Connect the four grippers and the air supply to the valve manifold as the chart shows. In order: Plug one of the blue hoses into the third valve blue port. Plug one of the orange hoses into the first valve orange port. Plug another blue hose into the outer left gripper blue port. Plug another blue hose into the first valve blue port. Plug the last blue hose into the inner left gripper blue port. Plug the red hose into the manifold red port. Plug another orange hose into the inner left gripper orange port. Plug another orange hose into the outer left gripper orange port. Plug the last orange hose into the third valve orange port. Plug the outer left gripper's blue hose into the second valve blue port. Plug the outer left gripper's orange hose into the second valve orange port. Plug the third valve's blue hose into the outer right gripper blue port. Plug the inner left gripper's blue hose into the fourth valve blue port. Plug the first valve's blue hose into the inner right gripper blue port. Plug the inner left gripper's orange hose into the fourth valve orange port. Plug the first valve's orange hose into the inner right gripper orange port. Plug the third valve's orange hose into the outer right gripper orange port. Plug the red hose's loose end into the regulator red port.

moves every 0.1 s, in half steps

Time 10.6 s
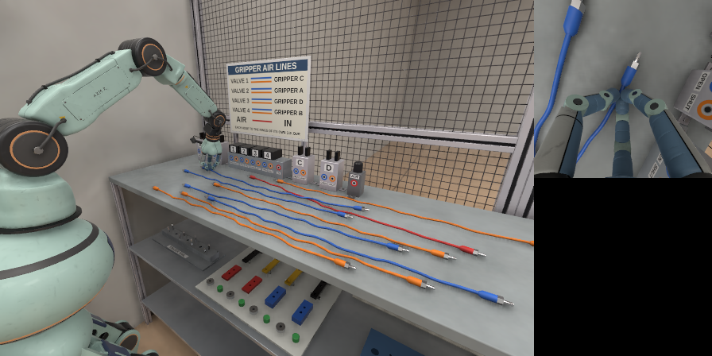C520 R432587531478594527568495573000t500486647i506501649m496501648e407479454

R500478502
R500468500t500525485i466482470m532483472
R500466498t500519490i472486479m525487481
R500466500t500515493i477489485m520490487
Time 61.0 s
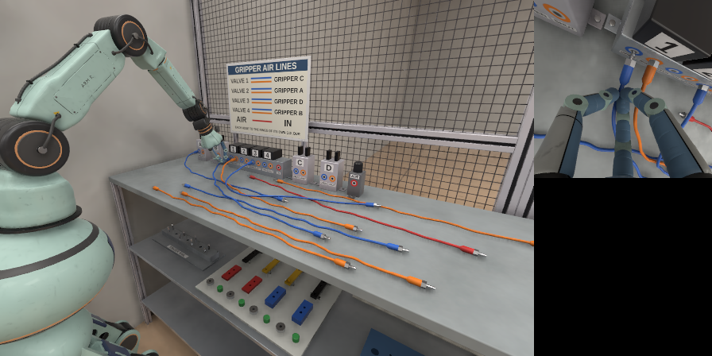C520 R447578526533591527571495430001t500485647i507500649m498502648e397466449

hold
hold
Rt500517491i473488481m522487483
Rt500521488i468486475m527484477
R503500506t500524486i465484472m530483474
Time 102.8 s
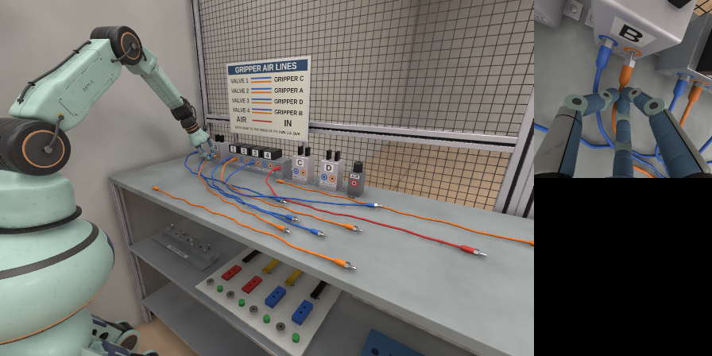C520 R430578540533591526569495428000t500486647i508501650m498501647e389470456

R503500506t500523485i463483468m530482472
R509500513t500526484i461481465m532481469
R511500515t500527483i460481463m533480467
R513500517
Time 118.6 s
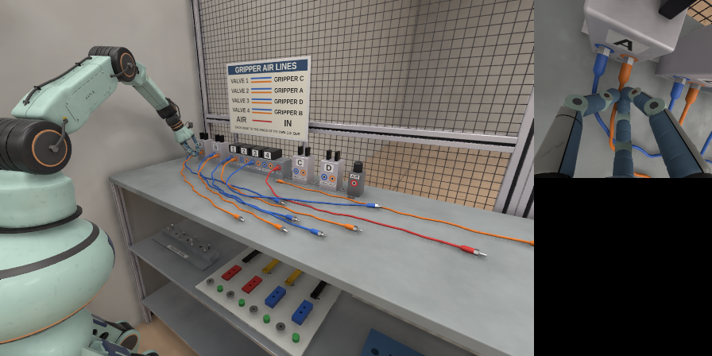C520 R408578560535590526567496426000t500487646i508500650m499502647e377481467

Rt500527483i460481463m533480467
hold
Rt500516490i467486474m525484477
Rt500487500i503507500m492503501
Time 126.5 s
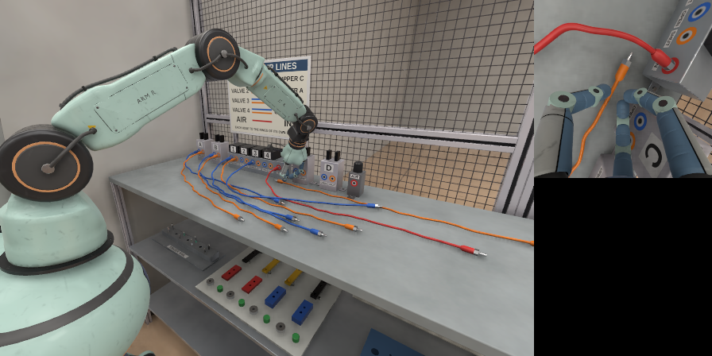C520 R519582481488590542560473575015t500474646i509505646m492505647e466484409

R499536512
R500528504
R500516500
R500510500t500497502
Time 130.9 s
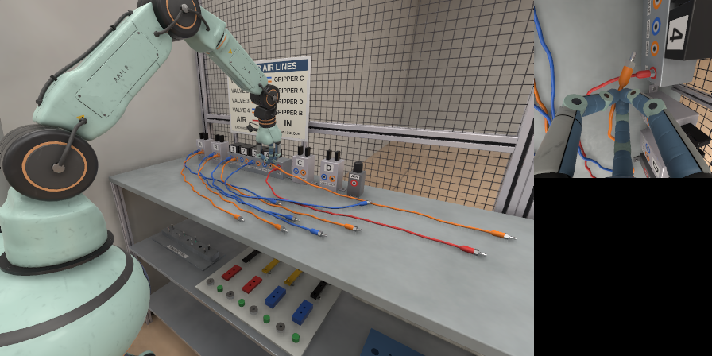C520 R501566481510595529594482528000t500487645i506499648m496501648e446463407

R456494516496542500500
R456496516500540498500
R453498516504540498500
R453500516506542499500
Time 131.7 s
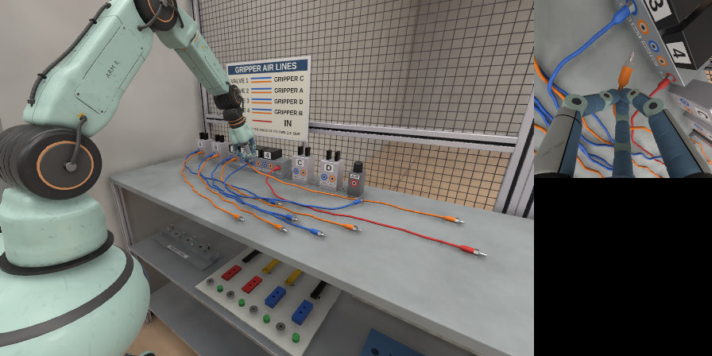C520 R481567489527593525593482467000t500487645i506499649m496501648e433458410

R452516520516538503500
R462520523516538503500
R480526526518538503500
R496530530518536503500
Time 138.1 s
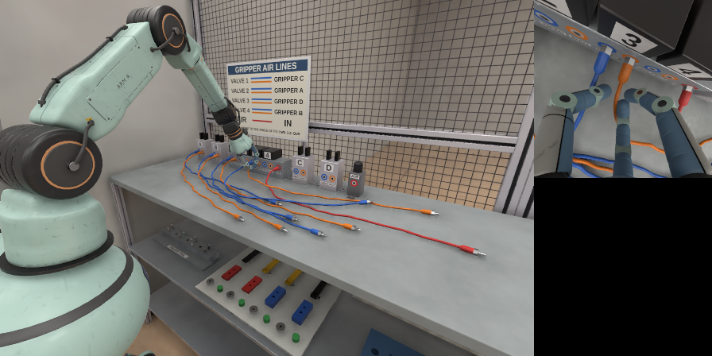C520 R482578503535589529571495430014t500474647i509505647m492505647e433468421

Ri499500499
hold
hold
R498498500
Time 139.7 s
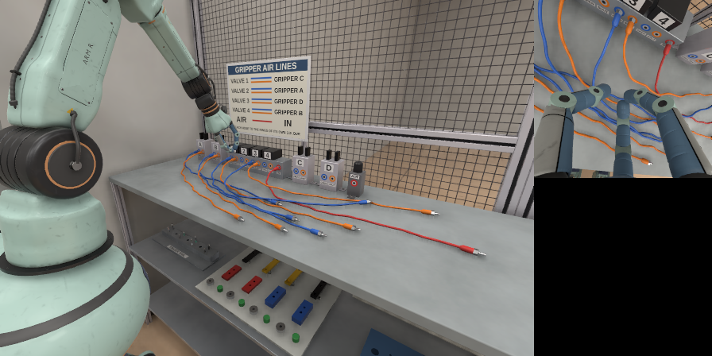C520 R465553481535589529572495430015t500474647i508505647m492505646e421446397

R500500500
hold
hold
R498502502500500502500
R492504503502500504500
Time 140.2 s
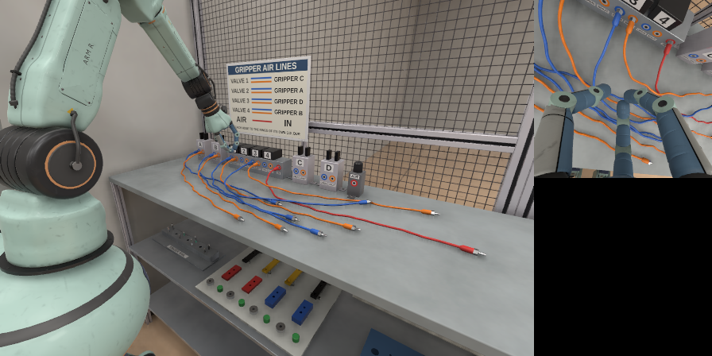C520 R465553481534589529571495430015t500474647i508505647m492505646e421446397

R485508507503500506500
R477512512505498508500
R469514515507496513500
R462516519509498515500
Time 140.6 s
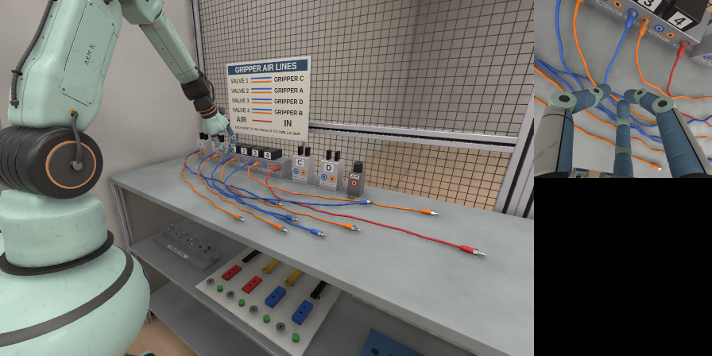C520 R460556484528590533572503431015t500474647i508505647m492505646e421446398

R460516521511498517500
R460514527514498519500
R459512531516500519500
R463510531519504518500
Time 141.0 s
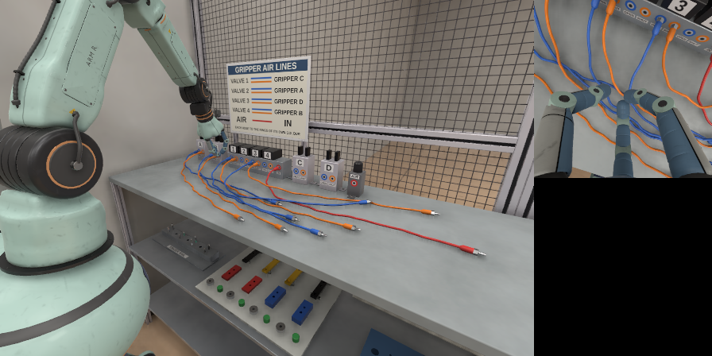C520 R451559490516589542571519432015t500474647i508505647m492505646e421447400

R471506532521508516500
R482502529521512514500
R496498526521516512500
R510494523519520510500
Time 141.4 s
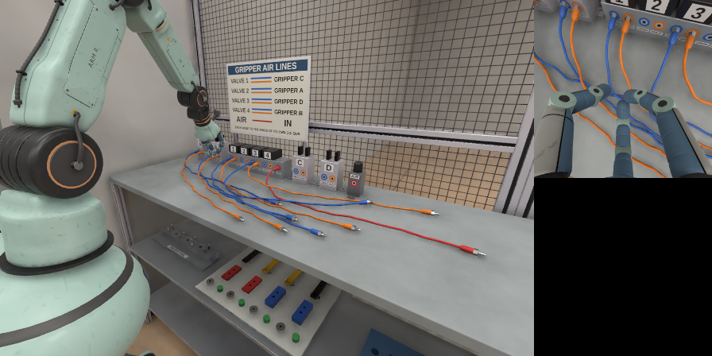C520 R447559496511583554562537431015t500474647i508505647m492505646e421448401

R525492516517524509500
R537490509517528507500
R548490500516532505500
R555492493512534505500
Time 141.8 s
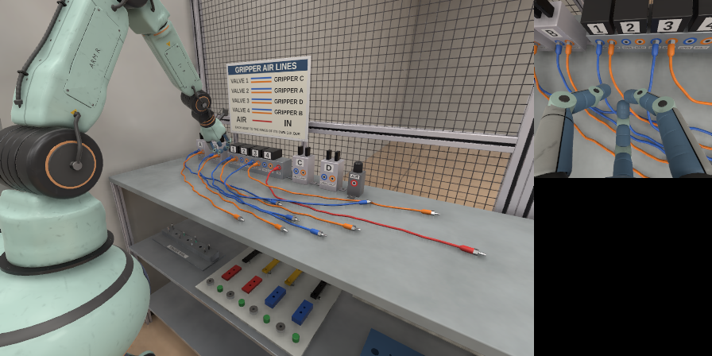C520 R455557499520577561544548425015t500474647i508505647m492505646e422448401

R560494483508536505500
R562498475504538502500
R563502465500540502500
R566506457496542502500
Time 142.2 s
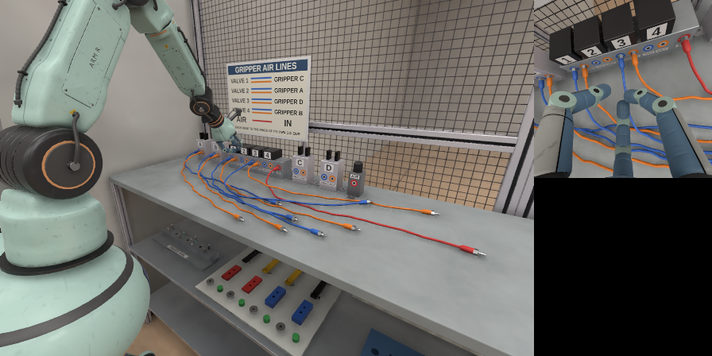C520 R467556494532575558524553419015t500474647i508505647m492505646e424448400

R570510452492544499500
R571512444488546499500
R572512436484546499500
R568514427480546498500
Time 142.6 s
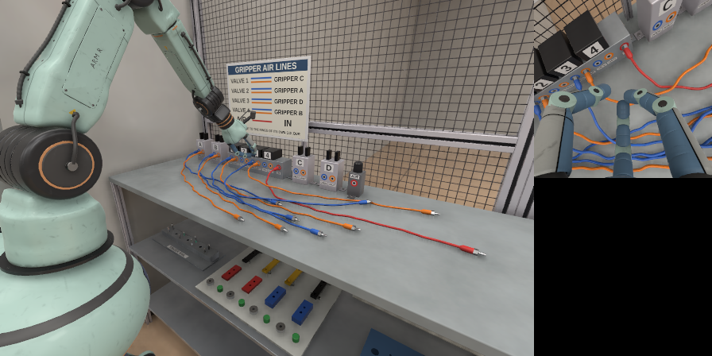C520 R485559480550579536492546412015t500474647i508505647m492505646e427449400

R561516423474546502500
R549516420469544505500
R531516420469540509500
R514514423469538513500
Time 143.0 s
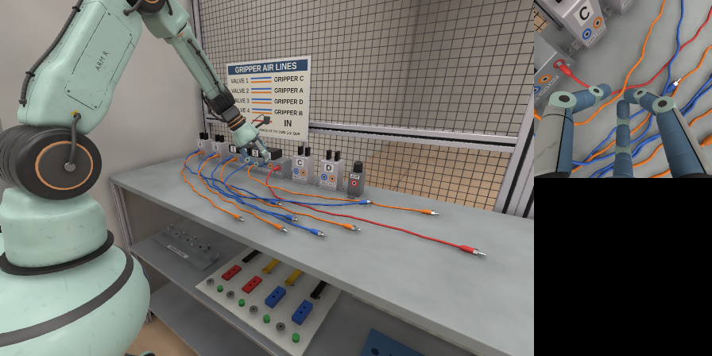C520 R495562463553584506465529411015t500474647i508505647m492505646e430452402

R501512434471532516500
R495508445475526516500
R490506457479522516500
R487504469483516515500
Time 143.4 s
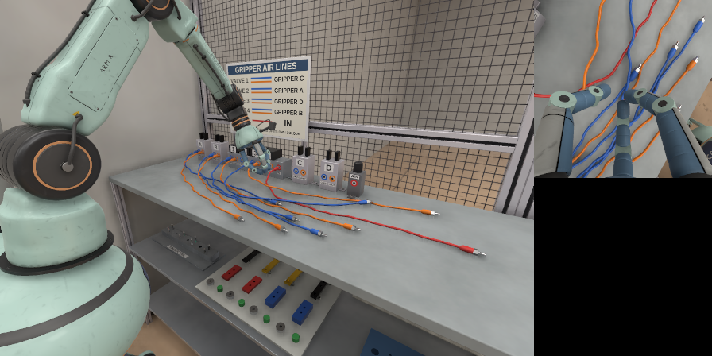C520 R494564448541589479443506418015t500474647i508505647m492505646e434454405

R488502479489512513500
R491502487493508509500
R497502492
hold
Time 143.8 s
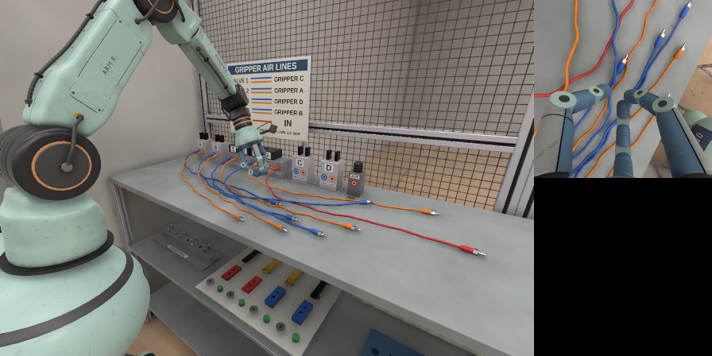C520 R491565444531590469437495422015t500474647i508505647m492505646e435455405

hold
hold
R500524502
R500546502
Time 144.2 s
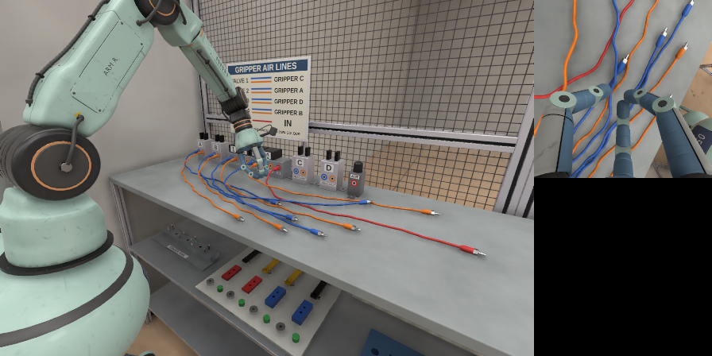C520 R491569444531590469437495422015t500474647i508505647m492505646e435456406

R500552502498500500500
R500544500
R500524500
R498508500
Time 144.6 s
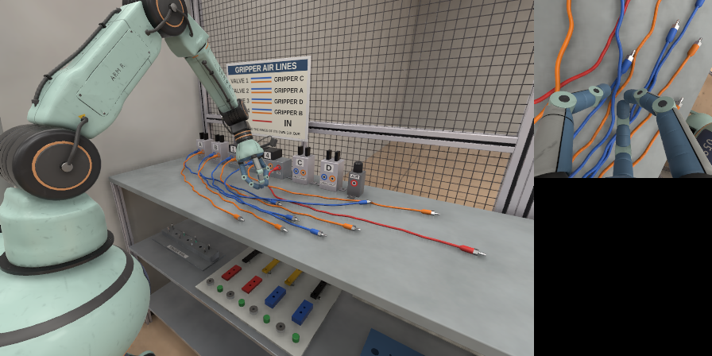C520 R492576444531590468437494422015t500474647i508505647m492505646e438460410

hold
R500500500
R504500498
R517504485497504508500
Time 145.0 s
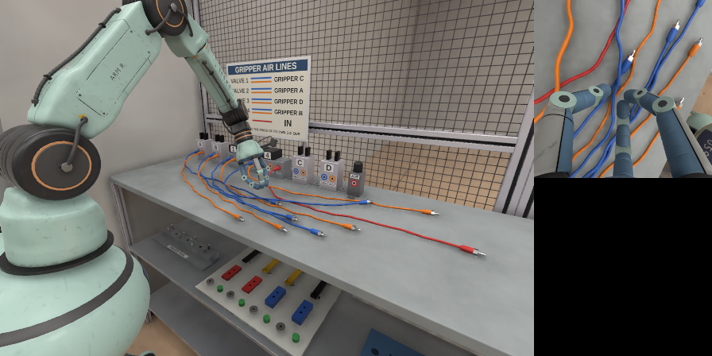C520 R492576443530590468437494423015t500474647i508505647m492505646e438460410

R533510471495508516500
R545514460492510519500
R548516456490512521500
R544520459492512519500
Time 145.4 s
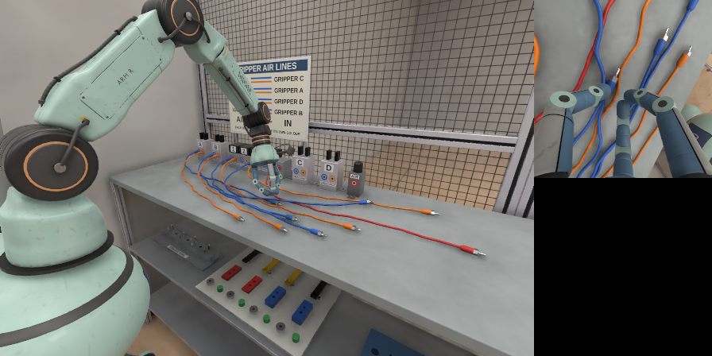C520 R501579434513591461433480429015t500474647i508505647m492505646e447465410

R537526467493510515500
R522530482495506510500
R504530498
R491520513
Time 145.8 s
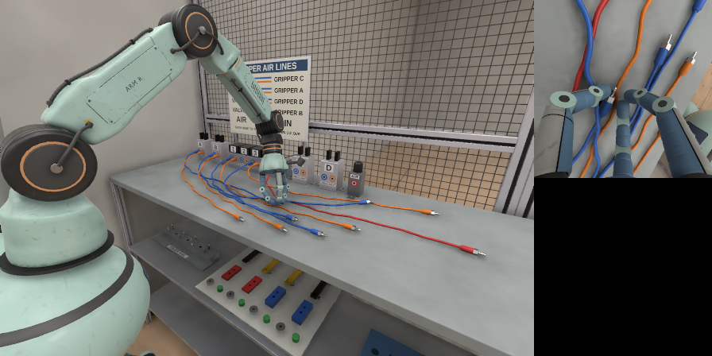C520 R504586431506591458431474432015t500474647i508505647m492505646e453472411

R486506523
R486502527502500498500
R490502525504500496500
R493502515511500489500
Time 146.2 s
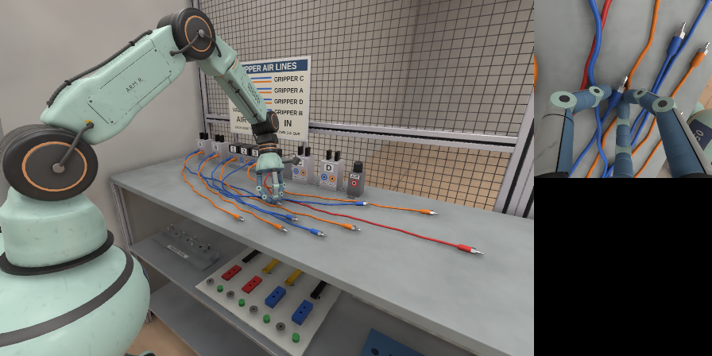C520 R502586436508591460431476432014t500474647i508505647m492505646e452473413

R494504505518500481500
R490504503520500482500
R486502505515500485500t500499500
R479502510
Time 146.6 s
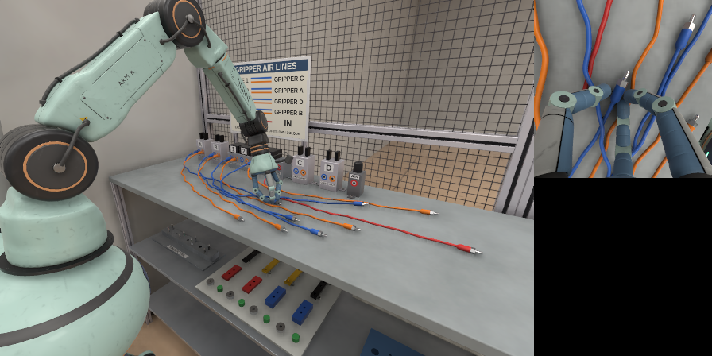C520 R499587438520594471429494430015t500473647i508505647m492505646e447466410

R477502516502500498500
R479506516
R483510513
R492510505
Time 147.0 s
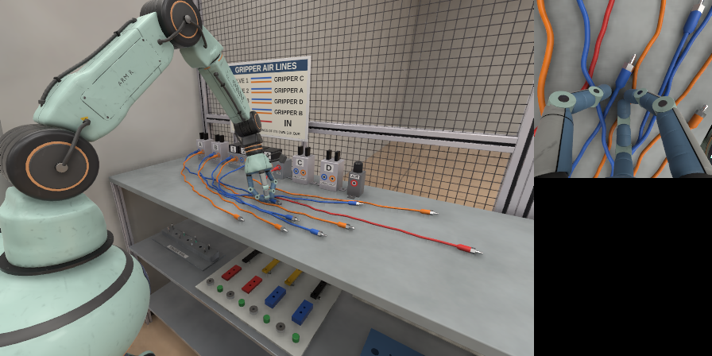C520 R496587441521594472429495430013t500474646i509505647m494505645e445466412

hold
Rt500499501
hold
Rt500499502
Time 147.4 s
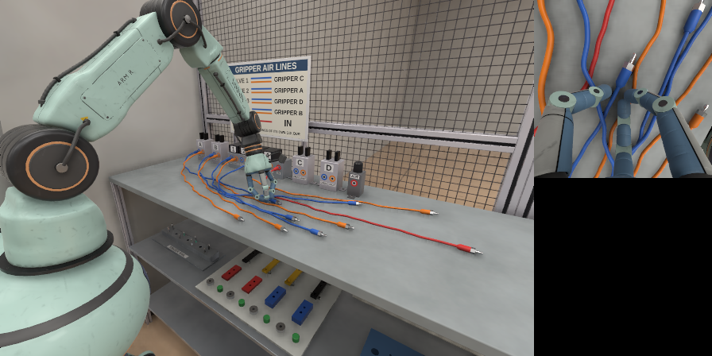C520 R496587441521594472429496430013t500475646i509505647m495505645e445466412

Rt500504501i495497500m501498502
hold
Rt500505500i495497499m503497500
Rt500506500i493496499m504497500
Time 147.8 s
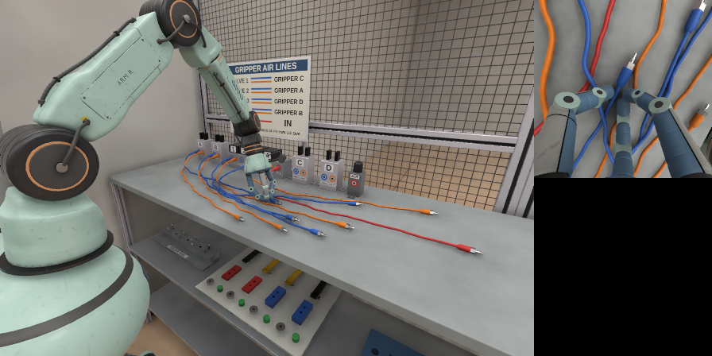C520 R495587442522594473429496430008t500479647i508503648m495503647e445466412

Rm505497500
Rt500505500i492497498
Rt500505500
Rt500506500
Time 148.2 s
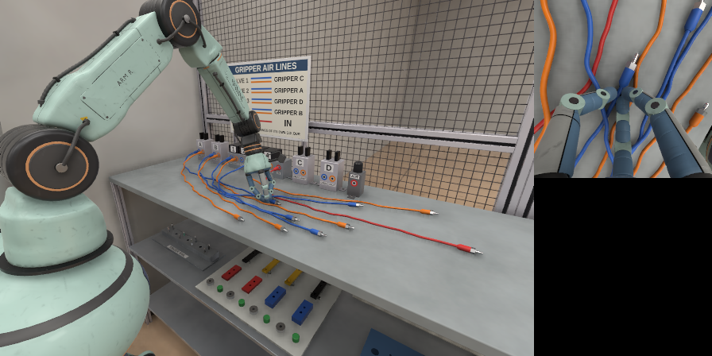C520 R495587442521594472429496430004t500482647i509501650m497501648e445466412

Rt500506500
Rt500507499
Rt500512494i479491487m515491490
Rt500522488i467483475m527484478
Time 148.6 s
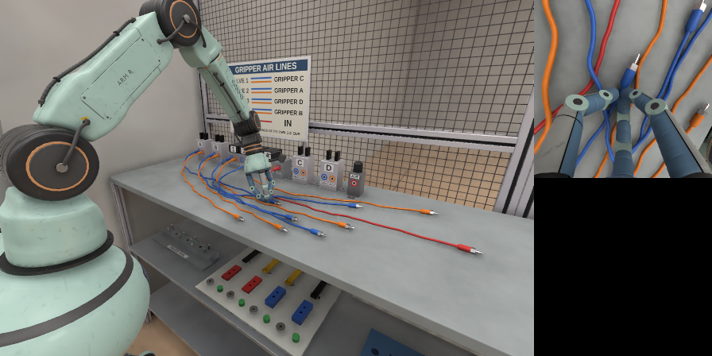C520 R495587442521594473429496430001t500485647i507502650m497502648e445466412

Rt500529481i460479462m535479465
R500506496
R500502496i461480463
R502492498
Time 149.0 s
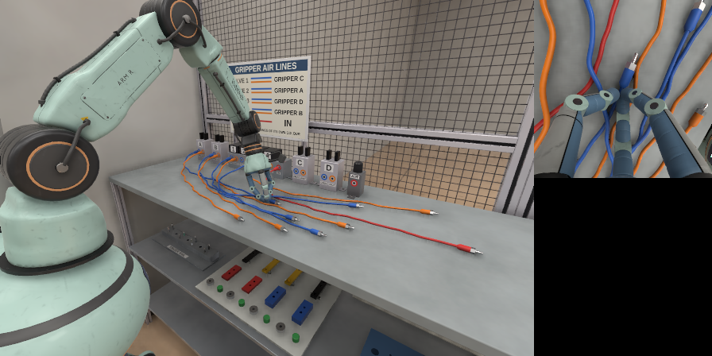C520 R495587441521594472429495430000t500486647i507501649m498501648e445466412

R502482498
R500476498t500523486i466483472m529483474
R500476500t500517491i473487481m523487483
R500484500t500514493i476489484m519489486
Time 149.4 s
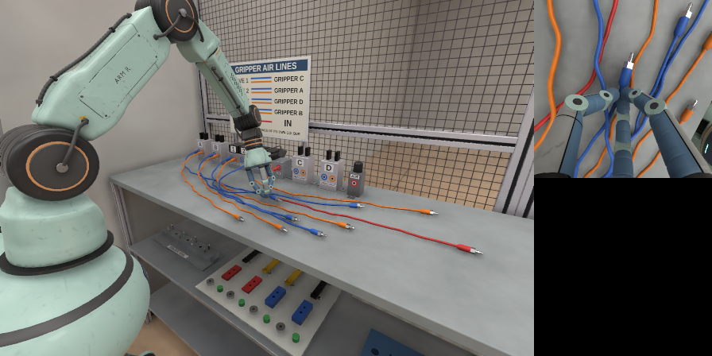C520 R495583441521594472429495430000t500486647i507501649m497502648e444463410

hold
hold
hold
R498500498500498500500
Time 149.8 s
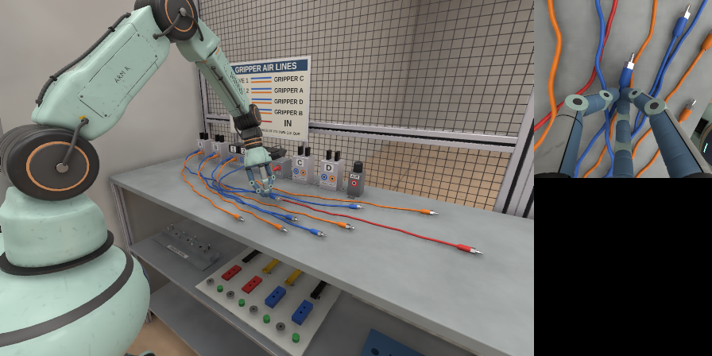C520 R495582441521594472429495430001t500486647i507501650m497502648e443463410

R485498485500488500500
R468498471500478498500
R453496460500468496500
R442494455500460496500
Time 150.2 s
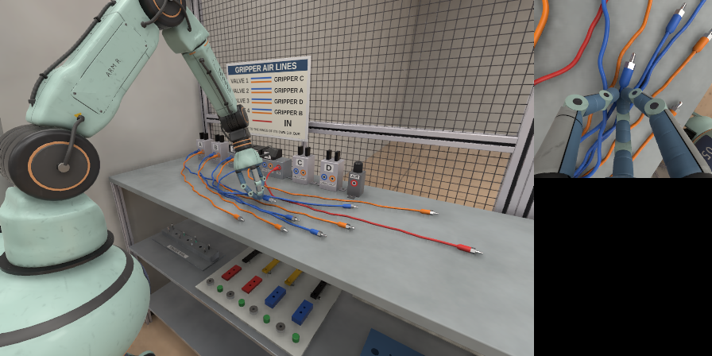C520 R488581435528593477444496417001t500486647i507501650m497502648e439457406

R435490460500458496500
R430488472500456496500
R425486488500456496500
R421484506500458498500
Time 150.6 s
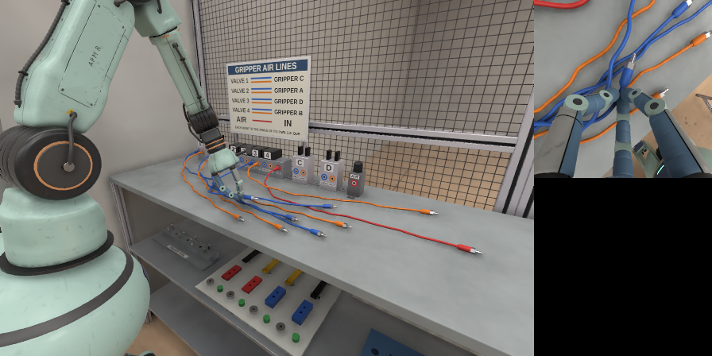C520 R474579430536592487471498404001t500486647i507501650m497502648e428448398

R417482527498460498500
R416480547498462496500t500517491i473487481m523487483
R418478563500464498500t500520489i470485477m526485479
R426478572500466498500t500522487i467484473m529483475
